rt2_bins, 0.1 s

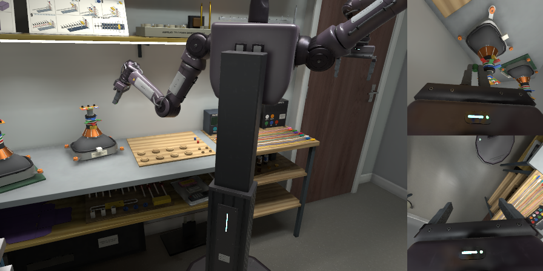R 286 -361 505, 0 0 -100, 19 98 0, 110. L 165 754 289, -13 48 -87, -97 -26 0, 13. Base. Camera -1006 -219 661, 87 34 -36, 38 -93 3

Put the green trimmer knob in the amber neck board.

0 128 128 128 128 128 128 0 117 139 132 129 126 125 255 128 128 128
